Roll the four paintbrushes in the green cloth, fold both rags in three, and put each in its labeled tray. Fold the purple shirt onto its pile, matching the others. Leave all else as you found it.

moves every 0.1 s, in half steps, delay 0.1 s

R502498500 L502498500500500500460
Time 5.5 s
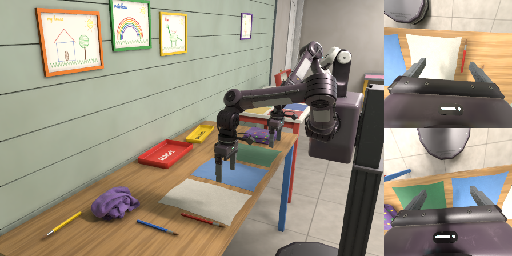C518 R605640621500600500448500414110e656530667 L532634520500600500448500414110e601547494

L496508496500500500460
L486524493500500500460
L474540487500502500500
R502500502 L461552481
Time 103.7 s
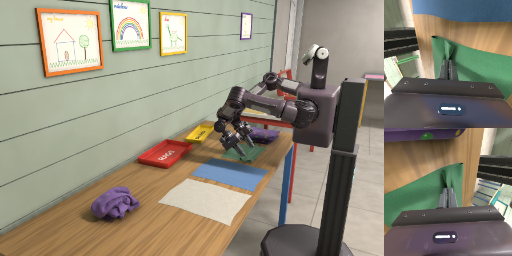C518 R593674695553572454562431463001e623578730 L575674662565572475438569537001e556580619

hold
L504500496
hold
hold
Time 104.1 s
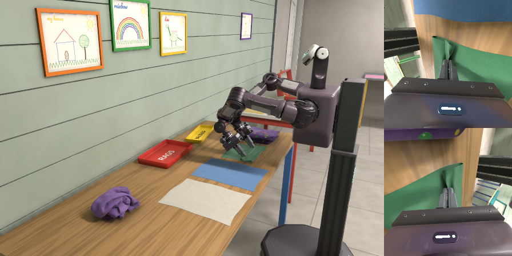C518 R594674694554571454561430463001e623579729 L576675662566571475439570537001e556581619

hold
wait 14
R502494500500500500514 L502494498500500500514
R502490500 L502490500
R502490498 L502492500
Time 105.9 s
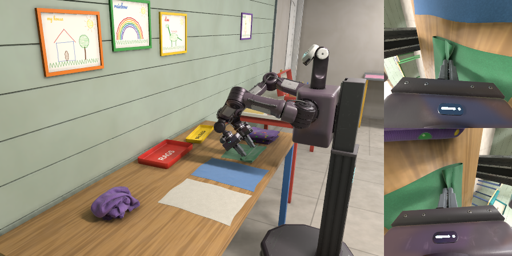C518 R594674694554571454561430463001e623578729 L575674662566571475439570537001e556580619

hold
hold
R502500500
hold
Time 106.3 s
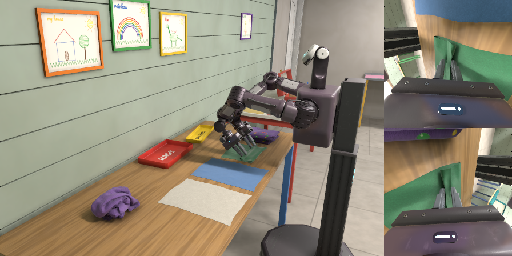C518 R594673694554571454561430463015e623578729 L575673662566571475439570537015e557580619

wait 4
R504498498
L504500498
hold
hold
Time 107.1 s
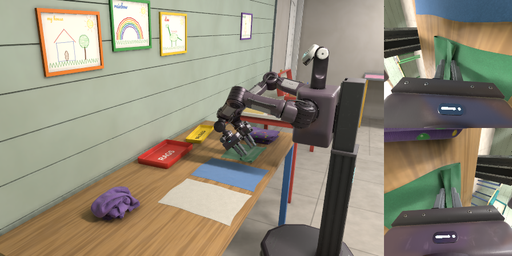C518 R594673694554571454561430463015e623578730 L576673662566571475439570537015e557580619

R500492500502500504500 L500492500502500504500
R496486502504500508500 L496484502504500508500
R496482502506500512500 L496480502508500512500
R498480502509500516500 L498482502511500516500
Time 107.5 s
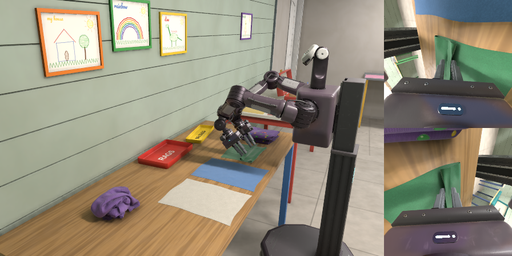C518 R593671695551574456564433462015e624576731 L575671662563574476436567538015e556578617

R500482500511500516500 L500484500511500516500
R502486500511500516500 L502484500509500516500
R504488498509500516500 L504486498509500516500
R504488498509500516500 L504488498511500516500
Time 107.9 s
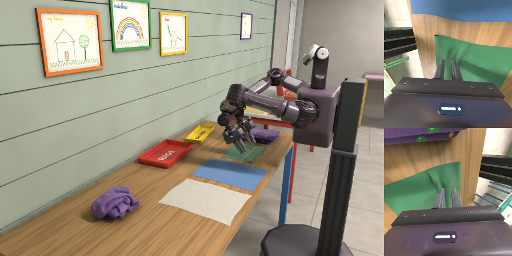C518 R593668695541583461571444457015e631573736 L574668662554583482429556543015e554575609

R506490498511500516500e522482511 L504490498511500516500
R504490498509500514500 L504492496509500514500
R504492498506500510500 L504492496506500510500
R502494498504500508500 L504492500504500508500
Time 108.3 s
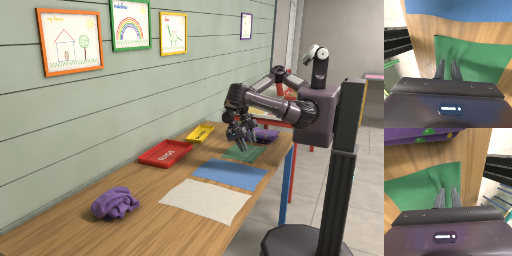C518 R594666695532589467577455454015e637569740 L575666662544589488423544546015e553573601

L502496500
R502498500
hold
hold
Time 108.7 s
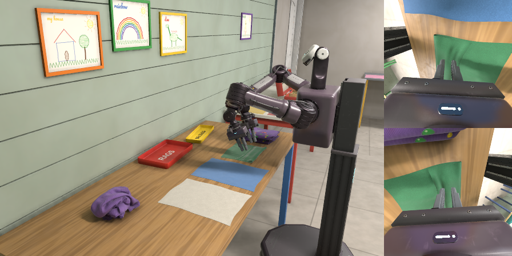C518 R594665695530590468578458454015e638568741 L575666662542590489422542547015e553572600

R504500496504500508540 L506500498504500506540
R506500492509500516540 L510500500511500514540
R508500490511500522540 L514500499515500519540e501490476
R508500490513500526540 L514500499517500523540
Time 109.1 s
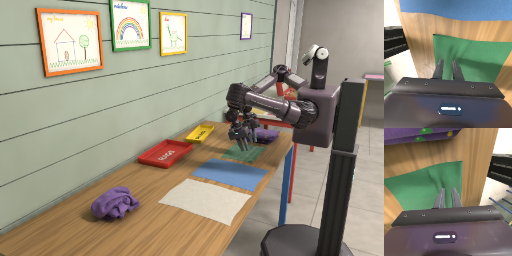C518 R594666694523593472581466452016e640568743 L576666662536593494419534548028e553572597

R508500490515500527540 L514500499519500525540
R508500488515500527539 L514500501519500525500
R508500488513500528500 L514500501519500525500
R508498490513500528500 L514498499519500525500
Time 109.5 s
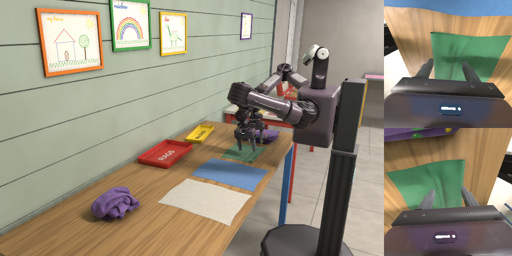C518 R595666691502598482586489450073e647566746 L579666662517598507415511552075e553570590

R508498488513500530500 L514498499517500525500
R508498488513502528500e506488496 L514498499517500525500
R508498490513502526500 L514496501517500523500
R506496490513500524500 L512496500517500519500
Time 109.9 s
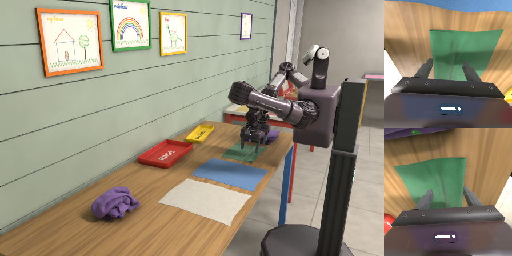C518 R597666689481598492585512449076e650565747 L582666663498598520415488552075e553569588

R506498492509500518500 L510498500513500516500
R504498494507500514500 L508498500508500512500e502492510
L504498500504500508500
hold
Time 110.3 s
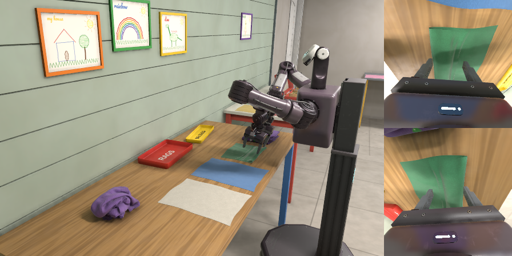C518 R598665688469595498583526450076e649563746 L583665663487595528417474550075e554567589

hold
R502498498
L502500500
R502504498500500496500 L504504500498500496500
R504508498498500492500 L504508498494500492500
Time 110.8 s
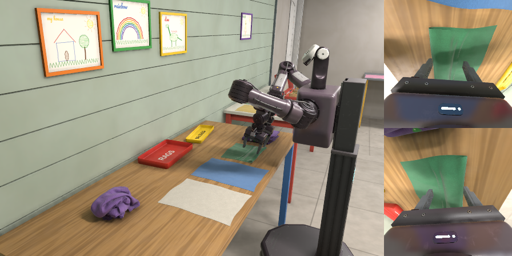C518 R598665687469595498583526450076e649563746 L584666663487595528417474550075e554567590

R504512498496500488500 L502510498492500490500
R504514500493500486500 L504512498492500488500
R504514498493500486500 L504514498492500488500
R504512498493500486500 L504514498490500488500
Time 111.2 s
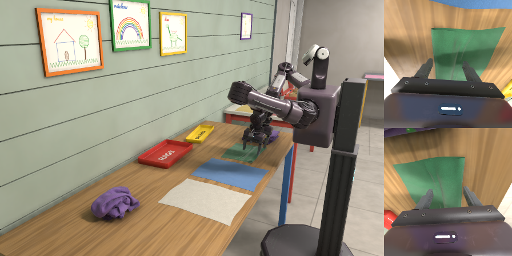C518 R598668687478597495585516449076e648565746 L584668662495597522416484551075e553569590

R504512496493500486500 L504514498489500486500
R504514498493500486500 L504514498490500488500
R504516498493500486500 L504516498492500490500
R504518498496500490500 L504518498494500492500
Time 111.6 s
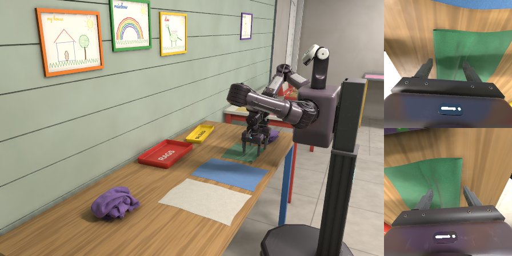C518 R598672687489599490586505449076e646567746 L584672662504599514415496552075e553571592

R502520498498500494500 L502518498496498494500
R502518498 L502518498498500498500
R502510500 L502512498
hold
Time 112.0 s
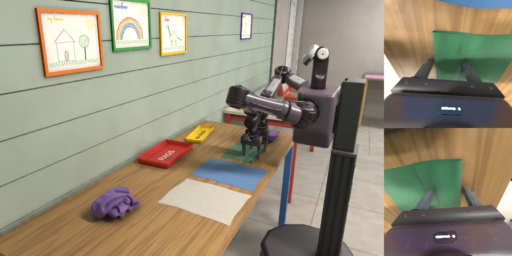C518 R599676687493599488586500449076e644570746 L585676662507599512415500552075e552574594

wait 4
L500498500
hold
hold
hold
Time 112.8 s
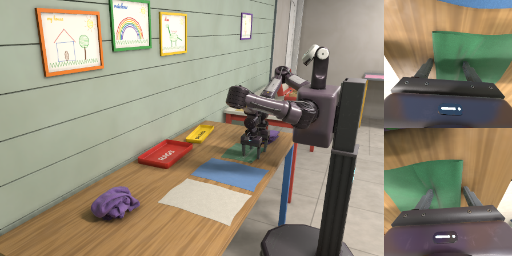C518 R599676687493599488586500449076e644571746 L584676662507599512415500552075e552574594

R504500498500500500497 L504498498500500500497
R506500496 L506498496
R508500496 L508500496e502494504
R510498494500500502497 L510500496
R510498494e500494498 L510498494500500500497
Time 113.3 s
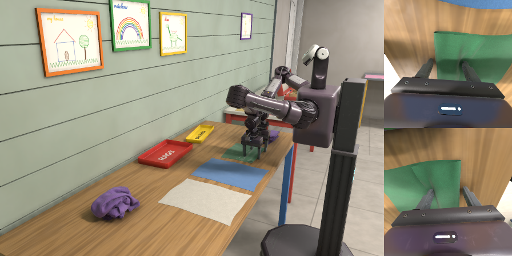C518 R600676686493599488586500449069e644571746 L585676661507599512415500552072e552574594

R510498494500500500497 L510498494
R510500494 L510500494500500500497
R508500494500500500497 L510500496
R506498496 L508498496500500500497
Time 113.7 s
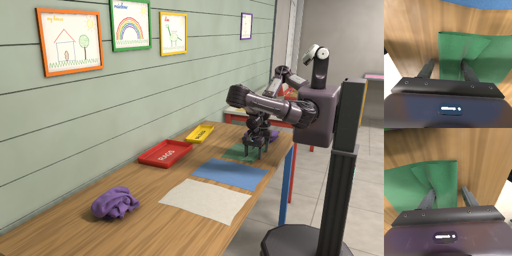C518 R602676685493599488586500449063e644570746 L587676660507599512414500552067e552573594

R506498498500500500497
R504498498 L502498498500500500497
R502500498500500500497
L502500500500500500497
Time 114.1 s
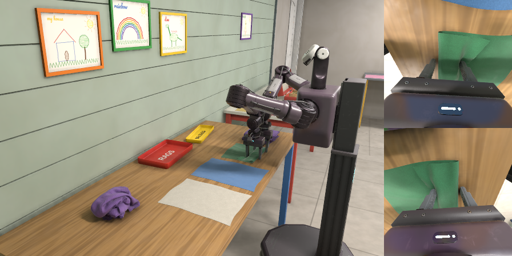C518 R602676685493599488586500449057e644570746 L588676660507599512414500552061e552573594

R502498500500500500497
R502498500 L502500498500500500497
R502498498500500500497 L502498498
L502498500500500500497
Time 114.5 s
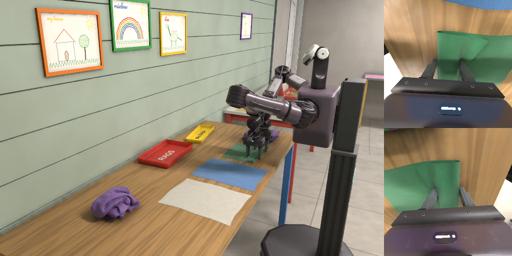C518 R602676685493599488586500449052e644570746 L588676660507599512414500552055e552573594

R502500500500500500497
L502500500500500500497
R500500500500500500497
R500498498 L502498498502500502497
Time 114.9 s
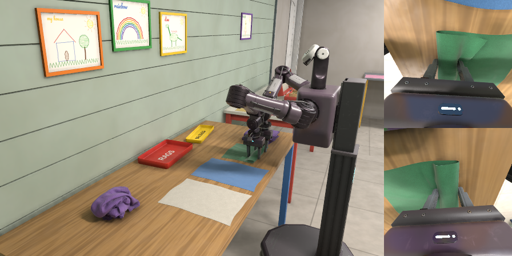C518 R602676685493599488586500449046e644570746 L588676660507599512414500552049e552573594

R502498498500500500497
L502498498500500500497
R502500500500500500497
L502500500500500500497
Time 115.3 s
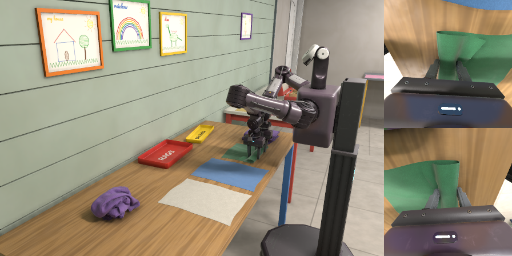C518 R602676685493599488586500449040e644570746 L588676660507599512414499552043e552573594

R502498500500500500497
L502500500500500500497
R500500498500500502497
R500500498 L502498498500500500497
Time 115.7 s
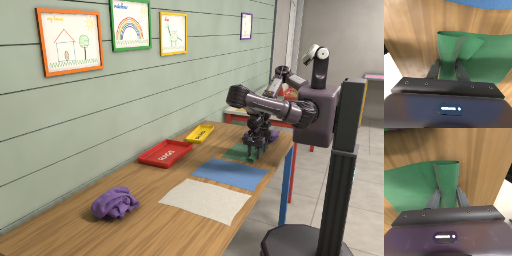C518 R602676685493599488586500449038e644570746 L588676660507599512414499552038e552574594

R502498500500500500497
R502498500 L500498500500500500497
R502500500502500500497
R502500498 L502500498500500500497
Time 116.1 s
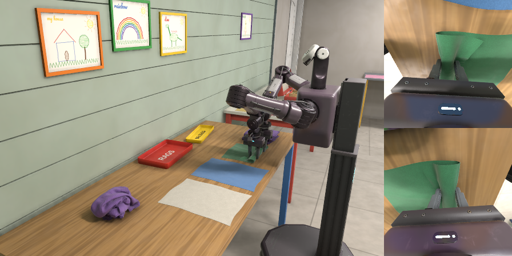C518 R602676685493599488586500449032e644570746 L588676660507599512414500552032e552573594

R502498498500500500497 L502500498
L502500498500500500497
R502500500500500500497 L502498500
L502498500500500500497
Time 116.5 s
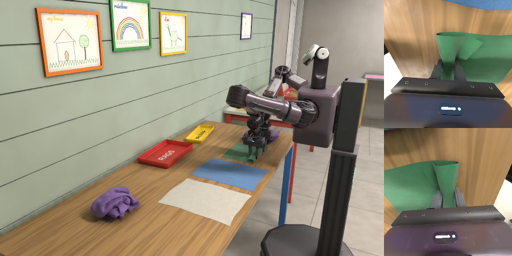C518 R602676685493599488586500449027e644570746 L588676660507599512414500552027e552574594

R500500500500500500497
L502500498500500500497
R502498498500502500497
R502498498500502500497 L502500498500500500497
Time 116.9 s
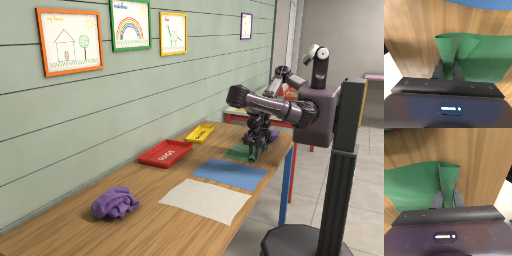C518 R602676685493599488586500449024e644570746 L588676660507599512414499551023e552573593

R502500500500500500500
R502502500500500500497
hold
hold
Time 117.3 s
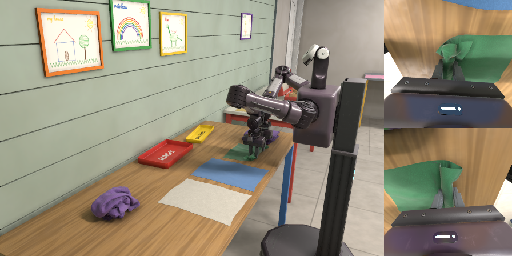C518 R602676685492599488586501449023e644570746 L588676660507599513414499551022e552573593

hold
hold
hold
hold
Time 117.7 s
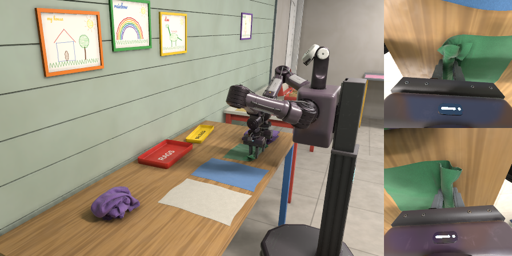C518 R602676685492599488586501449023e644570746 L588676660507599513414499551022e552573593

hold
hold
hold
hold
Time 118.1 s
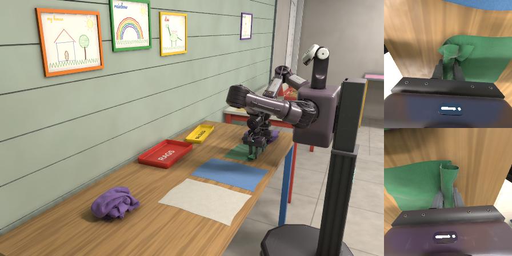C518 R602676685492599488586501449023e644570746 L588676660507599513414499551022e552573593

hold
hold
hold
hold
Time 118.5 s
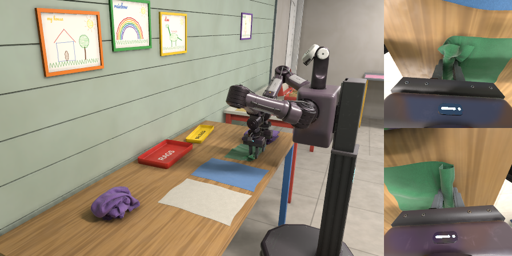C518 R602676685492599488586501449023e644570746 L588676660507599513414499551022e552573593

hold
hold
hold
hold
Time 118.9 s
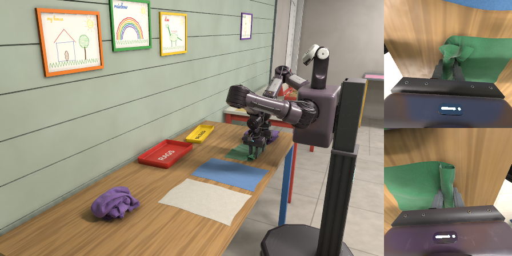C518 R602676685492599488586501449023e644570746 L588676660507599513414499551022e552574593

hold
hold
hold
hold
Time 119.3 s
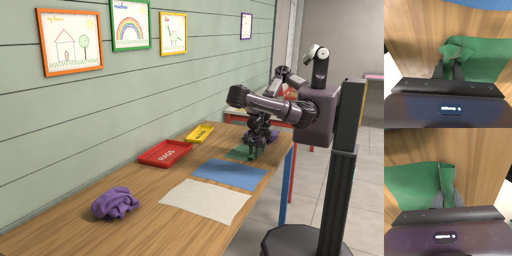C518 R602676685492599488586501449023e644570746 L588676660507599512414499551022e552574593

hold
L502500500500500500497
hold
hold
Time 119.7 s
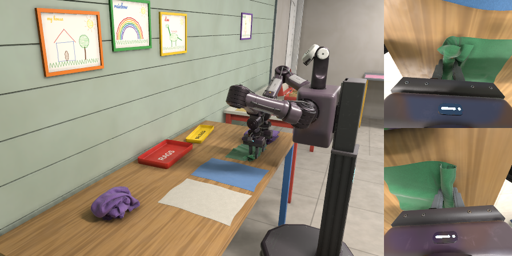C518 R602676685492599488586501449023e644570746 L588676660506599512414499551022e552573593

L504502498
hold
hold
hold
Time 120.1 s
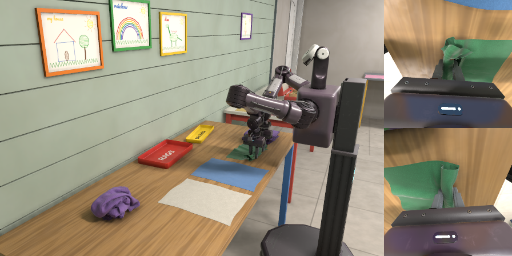C518 R602676685492599488586501449023e644570746 L588676660506599513414499551021e552573593

hold
hold
hold
hold
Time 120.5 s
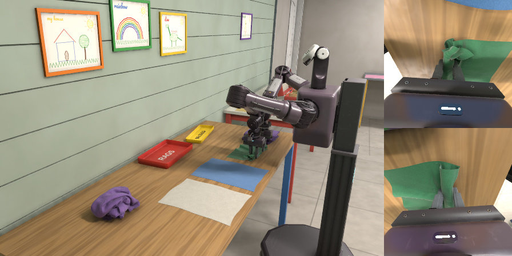C518 R602676685492599488586501449023e644570746 L588676660507599513414499551022e552573593

hold
hold
hold
hold
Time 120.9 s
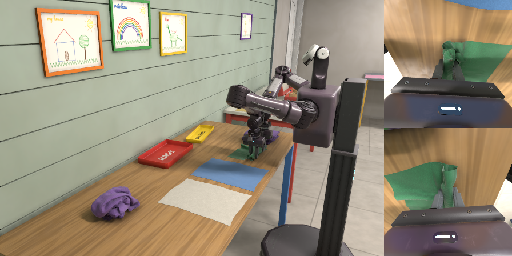C518 R602676685492599488586501449023e644570746 L588676660507599513414499551022e552574593

hold
L502502498498502500497
hold
hold
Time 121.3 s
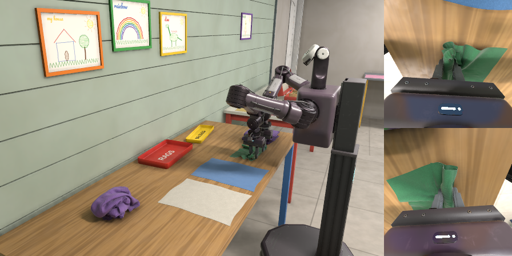C518 R602676685492599488586501449023e644570746 L588676660506599512414499552021e552573594

hold
hold
hold
hold
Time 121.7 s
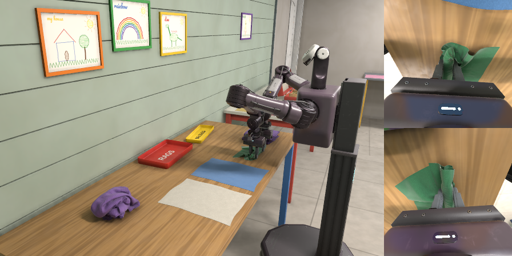C518 R602675685492599488586501449022e644570746 L588676660506599512414499552021e552573594

hold
hold
hold
hold
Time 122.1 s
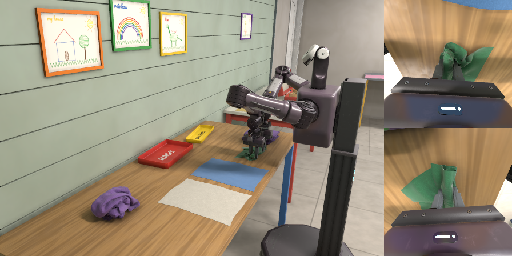C518 R602676685492599489586501449023e644570746 L588676660506599512414499552021e552573594

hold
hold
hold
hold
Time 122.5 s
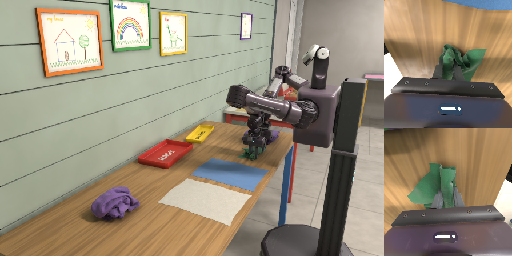C518 R602676685492599488586501449023e644570746 L588676660506599512415499552021e552573594

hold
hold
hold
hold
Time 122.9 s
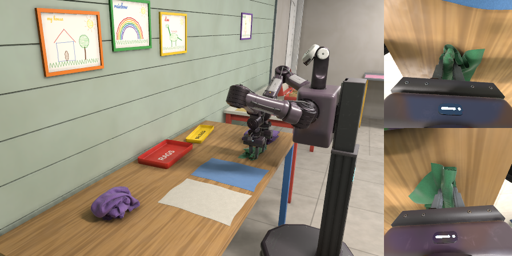C518 R602676685492599488586501449023e644570746 L588676660507599512415499552021e552573594

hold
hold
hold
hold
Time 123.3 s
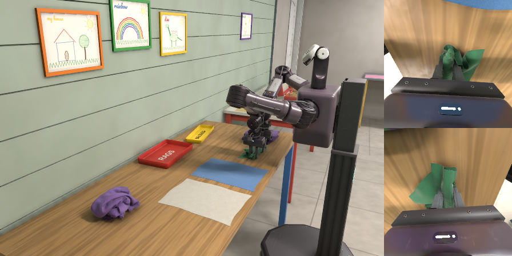C518 R602676685492599488586501449023e644570746 L588676660507599512414499552021e552573594

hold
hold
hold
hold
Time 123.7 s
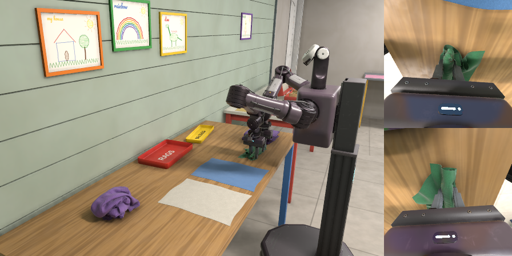C518 R602676685492599488586501449023e644570746 L588676660507599512414499552021e552573594

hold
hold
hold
L502500498500500500497
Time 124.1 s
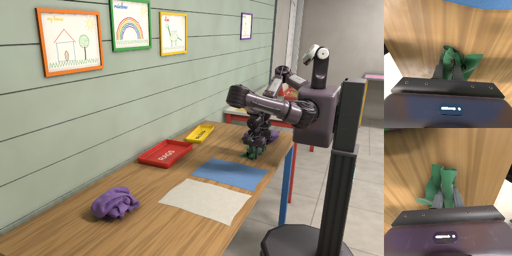C518 R602676685493599488586500449023e644570746 L588676660507599512414499552021e552573594

hold
hold
hold
hold
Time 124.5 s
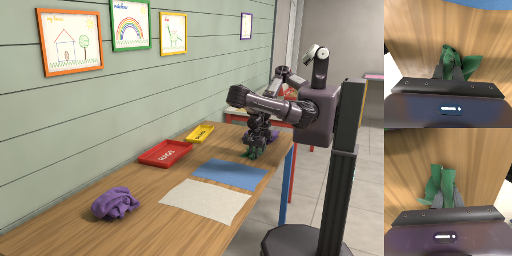C518 R602676685492599488586501449023e644570746 L588676660507599512414499552020e552573594

hold
hold
hold
hold
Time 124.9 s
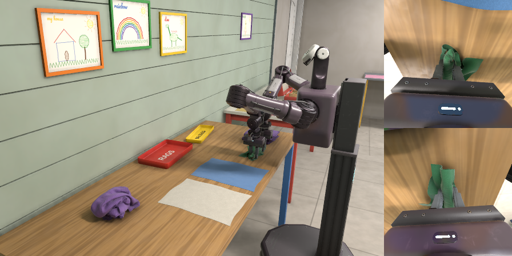C518 R602676685492599488586501449023e644570746 L588676660507599512414499552020e552573593

hold
hold
hold
hold
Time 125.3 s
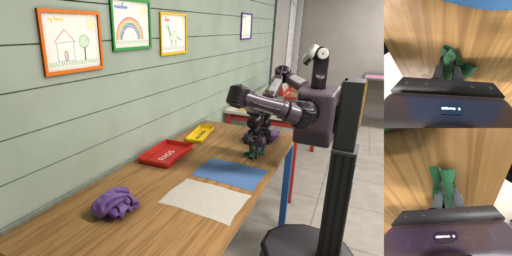C518 R602675685492599489586501449023e644570746 L588676660506599512414499552020e552573593

hold
hold
L504504498
hold
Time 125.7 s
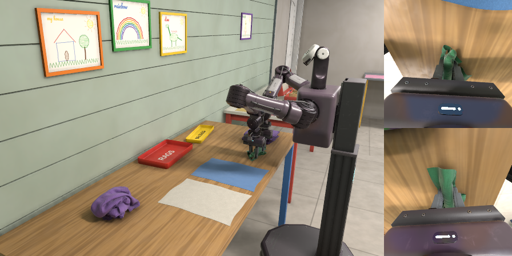C518 R602675685492599489586501449023e644570746 L588675660506599513414499552020e552573593

hold
L504504498498500498497
hold
L502502498500500500500
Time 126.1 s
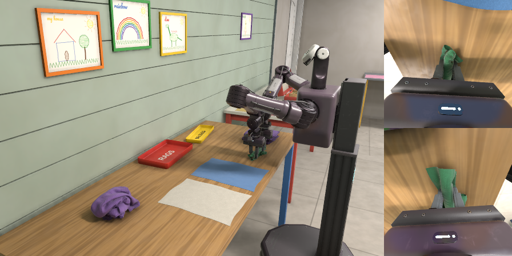C518 R602675685492599488586501449023e644570746 L588676660507599512414500551020e552573593

hold
hold
hold
hold
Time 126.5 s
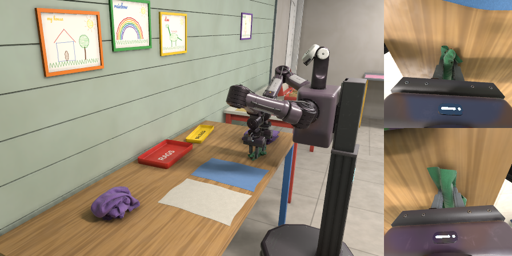C518 R602675685492599488586501449023e644570746 L588676660507599513414499551020e552573593

hold
L504504498
hold
hold
